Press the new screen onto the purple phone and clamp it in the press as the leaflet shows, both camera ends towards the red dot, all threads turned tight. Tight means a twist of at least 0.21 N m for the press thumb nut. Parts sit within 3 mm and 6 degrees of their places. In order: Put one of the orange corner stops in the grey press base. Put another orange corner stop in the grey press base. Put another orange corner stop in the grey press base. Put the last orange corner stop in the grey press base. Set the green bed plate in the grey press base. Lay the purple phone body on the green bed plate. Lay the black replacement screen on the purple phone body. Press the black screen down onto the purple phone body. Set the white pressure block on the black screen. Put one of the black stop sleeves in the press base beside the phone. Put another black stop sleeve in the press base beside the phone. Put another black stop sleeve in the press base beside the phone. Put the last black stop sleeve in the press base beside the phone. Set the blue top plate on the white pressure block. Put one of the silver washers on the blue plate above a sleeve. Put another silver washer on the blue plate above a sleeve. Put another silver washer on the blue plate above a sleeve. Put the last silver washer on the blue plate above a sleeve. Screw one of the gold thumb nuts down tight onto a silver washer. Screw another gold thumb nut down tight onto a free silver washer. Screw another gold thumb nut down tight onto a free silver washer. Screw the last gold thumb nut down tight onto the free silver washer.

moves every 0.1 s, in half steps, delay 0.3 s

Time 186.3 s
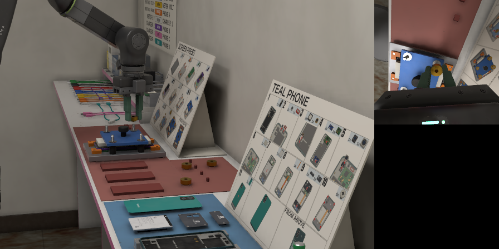C513 R463601700500600500583500556025e394485675

R498512498
R500514498
R500514498
R498510500
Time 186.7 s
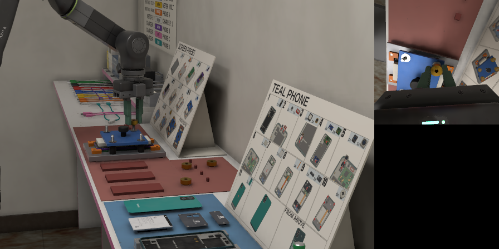C513 R462604700500600500583500556025e396486676

hold
R498502498
hold
hold
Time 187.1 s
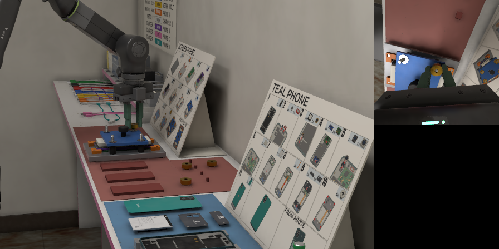C513 R463606700500600500583500556025e397486676

R498502498500544500500
R498502498500590500500
R498502498500608500500
R498502498500610500500
R498502500500612500500
R498502500500612500500
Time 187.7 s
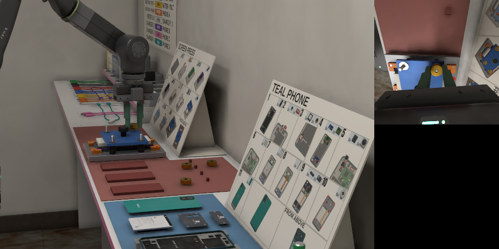C513 R463606700500600500598500518025e397486676

R500502500500610500500
R500502498500610500500
R500502498500610500500
R500502498500610500500
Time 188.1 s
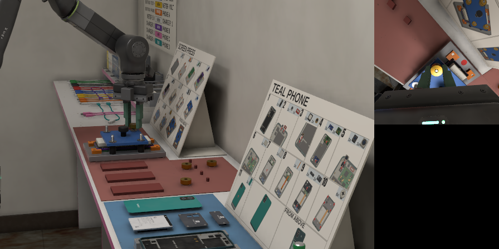C513 R462606700500600500580500440025e397487677

R500502498500610500500
R500502498500612500500
R500502498500612500500
R500502498500610500500
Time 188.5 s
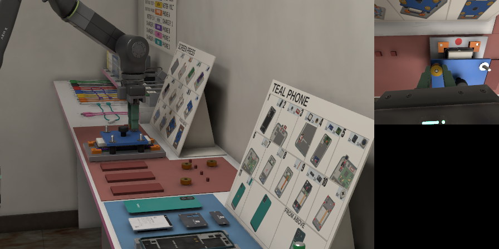C513 R462606700500600500512500401025e397487677

R500502498500610500500
R500502498500610500500
R500502498500610500500
R499502496500612500500
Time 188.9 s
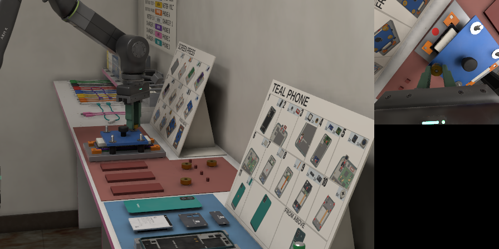C513 R462606700500600500435500424025e397487677

R499502496500612500500
R499502496500610500500
R499502496500610500500
R497502496500604500510
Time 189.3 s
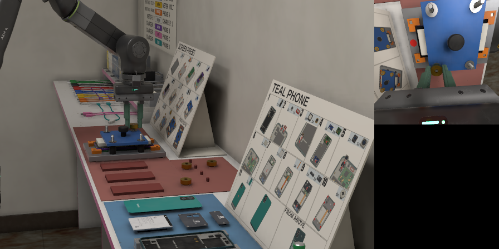C513 R462606700500600500400500495025e397487677

R497502496500566500500
R497502496500524500500
hold
hold
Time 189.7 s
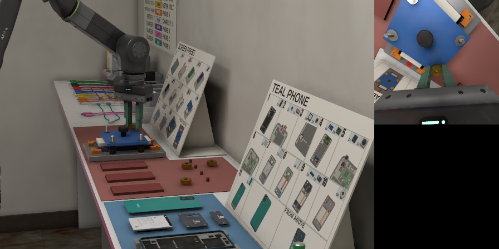C513 R463606700500600500424500565025e397487677

hold
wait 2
R500500500500450500500
R500500500500402500500
R498498498500384500500
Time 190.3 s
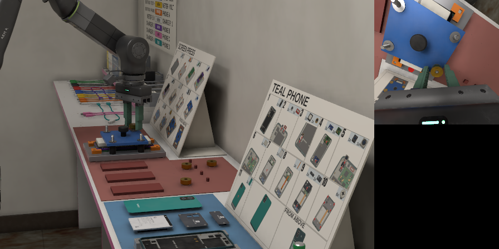C513 R462607700500600500427500568035e397487677

R498498498500380500500
R498498498500380500500
R500500500500380500500
R498498498500380500500
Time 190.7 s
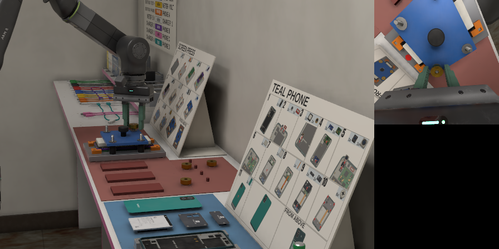C513 R462607700500600500400500506035e397487677

R498498498500382500500
R498498498500382500500
R500500500500380500500
R500498498500380500500
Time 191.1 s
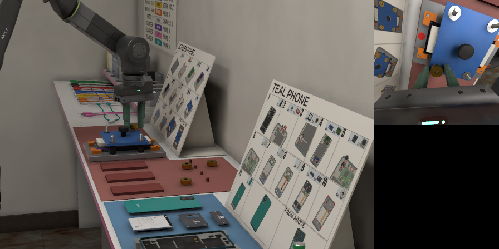C513 R462607700500600500433500426035e397487677

R498498498500382500500
R498498498500382500500
R498500500500380500500
R500500498500380500500
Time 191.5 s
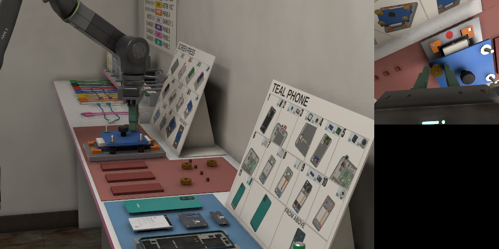C513 R463607700500600500516500401035e397487677

R500498498500380500500
R498498498500380500500
R498498500500382500500
R498498500500382500500
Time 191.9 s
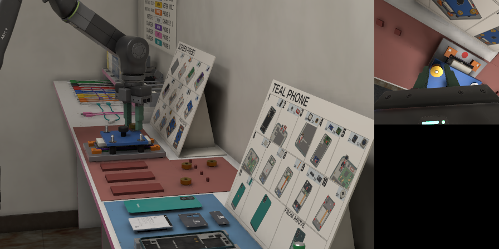C513 R463607700500600500587500450035e397487677

R500498498500380500500
R498498498500380500500
R498498498500382500500
R498500498500382500500
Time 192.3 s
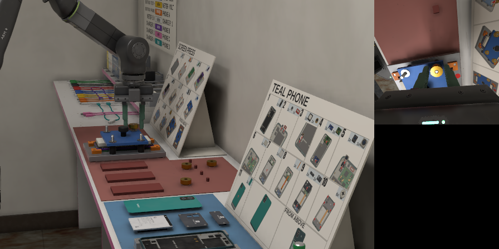C513 R462607700500600500593500536035e397487677

R500500498500380500500
R500498498500380500500
R498498498502388500465
R498498500502430500500
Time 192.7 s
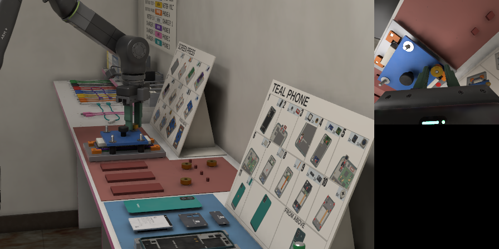C513 R462607700500600500530500595035e397487677

hold
R500498498500496500500
hold
hold
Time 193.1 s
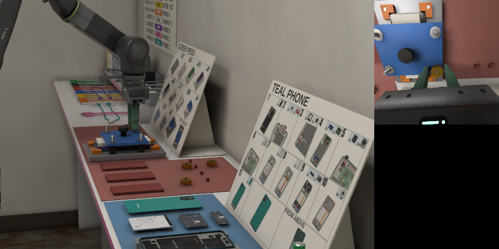C513 R462607700500600500467500594027e397487677

R500498498500550500500
R500498498500600500500
R500498498500618500500
R500498498500620500500
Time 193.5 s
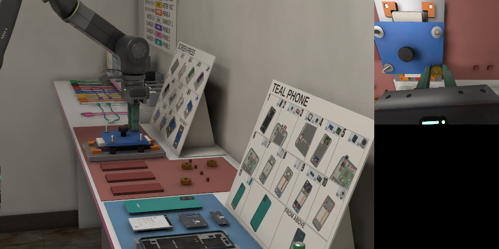C513 R462607700500600500470500595027e397487677

R500498498500622500500
R500498498500620500500
R500498498500620500500
R499498496500620500500
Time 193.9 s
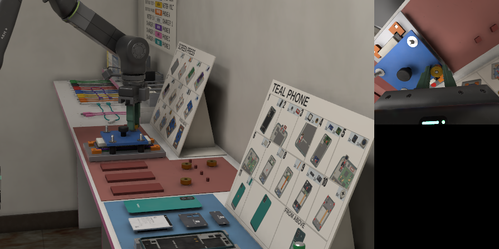C513 R462607700500600500554500584027e397487677

R499498496500620500500
R499498496498622500500
R499498496498622500500
R497498496500620500500
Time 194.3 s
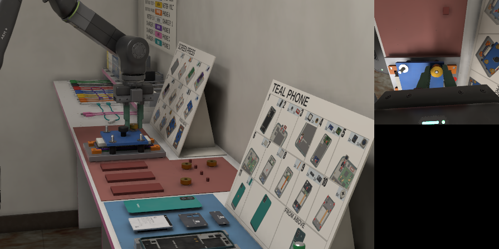C513 R462607700500600501599500511027e397487677

R497498496500620500500
R497498496500620500500
R497498496500620500500
R497498496500620500500
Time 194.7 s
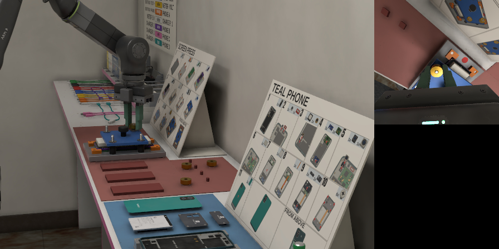C513 R463607700500600500570500429027e397487677

R498498498500622500500
R498498498500622500500
R498498498500620500500
R498498498500618500500
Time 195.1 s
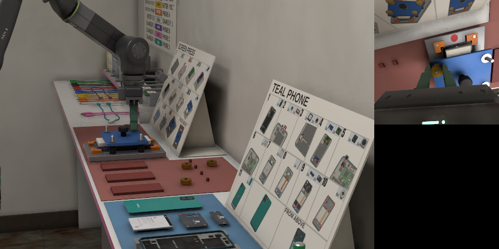C513 R463607700500600500489500401027e397487677

R498498498500620500500
R498498498500620500500
R498498498500620500500
R498498498500620500500
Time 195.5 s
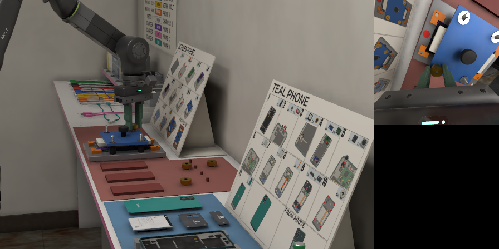C513 R463607700500600500415500447027e397487677

R498498498500620500500
R498498498500610500510
R500498498500570500509
hold
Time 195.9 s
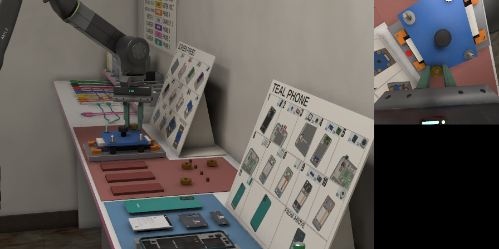C513 R462607700500600500406500533027e397487677

hold
hold
hold
R498500500
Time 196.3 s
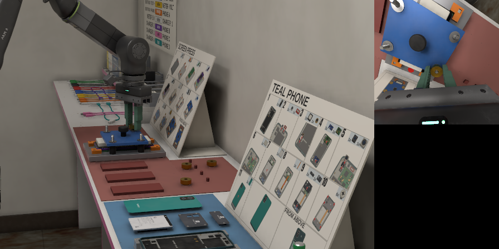C513 R462607700500600500428500569035e397487677

hold
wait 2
R498498498500452500500
R498498498500402500500
R498498498502382500500
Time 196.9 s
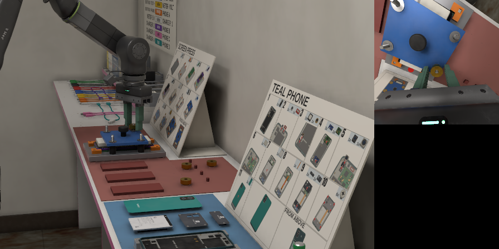C513 R463607700500600500427500569036e398487677

R500498498502380500500
R500498498500380500500
R500500500500380500500
R498500500500380500500
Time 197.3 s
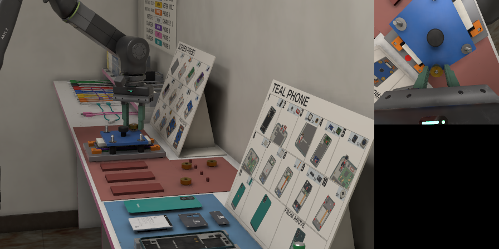C513 R462607700500600500400500507036e397487677

R498498498500382500500
R498498498500382500500
R500498498500380500500
R500498498500380500500
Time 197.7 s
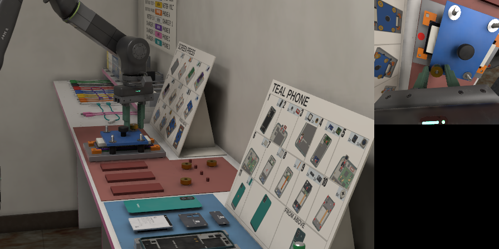C513 R462607700500600500432500426036e397487677

R498498498500380500500
R498498500500380500500
R498498500500380500500
R498500498500382500500
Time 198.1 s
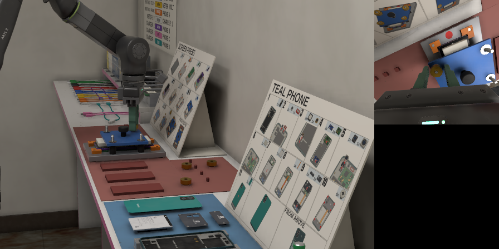C513 R463607700500600500515500401036e397487677

R498500498500382500500
R500498498500380500500
R500498498500380500500
R500498498500380500500
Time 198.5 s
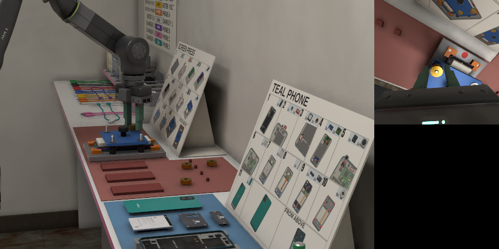C513 R462607700500600500586500450036e397487677

R498498500500380500500
R498498500500382500500
R498500498500382500500
R500500498500380500500
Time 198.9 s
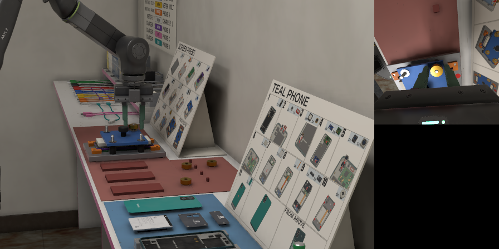C513 R463607700500600500593500537036e397487677

R500498498500380500500
R498498498502380500500
R498498498502390500465
R500498498500430500500
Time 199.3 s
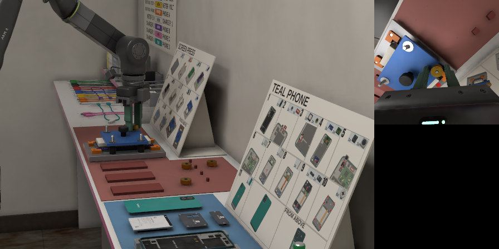C513 R463607700500600500530500595036e397487677

R500498500
hold
hold
hold
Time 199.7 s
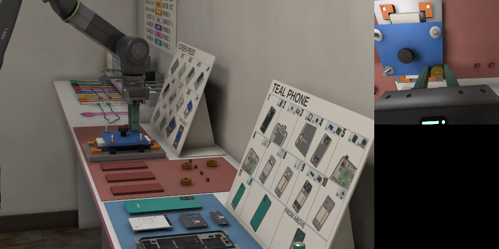C513 R462607700500600500466500594027e397487677

R498500498500550500500
R498500498500600500500
R498500498500618500500
R500500498500618500500
R500500498500618500500
